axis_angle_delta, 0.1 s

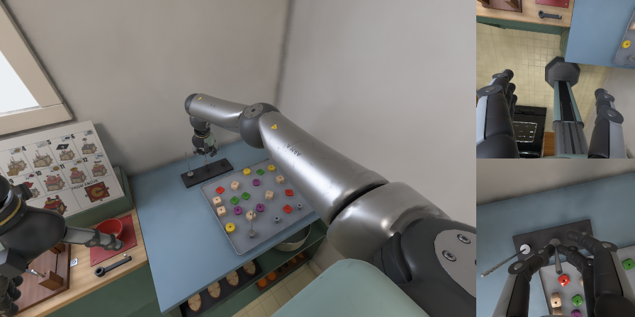R 802 -284 141, 34 -11 -93, -18 -98 6, 0, tips 0 -9 145, 23 25 147, 0 8 146, -23 25 147. L 389 133 365, 0 0 -100, 0 -100 0, 126, tips 0 76 145, 23 -74 147, 0 -74 147, -23 -74 147. Base. Head -32 42. Camera 128 -44 729, 63 -39 -67, -53 -85 0

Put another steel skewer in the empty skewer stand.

right position: -0.1 0.0 -0.3; thumb: 0.0 0.7 -0.3; index: 0.0 0.0 0.0; middle: 0.0 -1.0 -0.4; ring: 0.0 0.0 0.0
left position: 0.0 0.0 0.0
base: 0.0 0.0 0.0
